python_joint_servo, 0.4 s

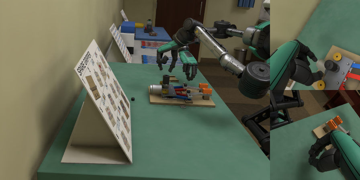R joints 107 60 -98 101 128 -78 -80, 450 -185 42, 0 -1 -100, -42 91 0, 5, tips 16 36 124, 24 54 125, 6 59 125, -10 41 57, -22 42 51. L joints 88 23 -59 90 58 -82 27, 599 -4 134, 0 -1 -100, -86 51 -1, 15, tips 15 -26 124, 15 -69 125, 7 -43 74, -10 -40 66, -21 -39 59. Torso joints 179. Base. Camera 745 1142 446, -1 -94 -35, -100 -1 5
right.servo_j([1.866, 1.056, -1.714, 1.760, 2.234, -1.355, -1.396])
right.gripper.move(0.005)
right.move_thumb(0.016, 0.036, 0.124)
right.move_index(0.024, 0.054, 0.125)
right.move_middle(0.006, 0.059, 0.125)
right.move_ring(-0.010, 0.041, 0.057)
right.move_little(-0.022, 0.042, 0.051)
left.servo_j([1.529, 0.397, -1.024, 1.574, 1.007, -1.431, 0.480])
left.gripper.move(0.015)
left.move_thumb(0.015, -0.026, 0.124)
left.move_index(0.015, -0.069, 0.125)
left.move_middle(0.007, -0.043, 0.074)
left.move_ring(-0.010, -0.040, 0.066)
left.move_little(-0.021, -0.039, 0.059)
torso.move(0.179)
base.move(0.000, 0.000, 0.000)

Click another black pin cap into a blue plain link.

right.servo_j([1.872, 1.056, -1.706, 1.758, 2.239, -1.366, -1.388])
right.gripper.move(0.000)
right.move_thumb(0.016, 0.047, 0.121)
right.move_index(0.023, 0.049, 0.123)
right.move_middle(0.006, 0.052, 0.122)
right.move_ring(-0.010, 0.043, 0.056)
left.gripper.move(0.016)
left.move_thumb(0.015, -0.025, 0.125)
left.move_index(0.015, -0.070, 0.126)
left.move_middle(0.007, -0.043, 0.075)
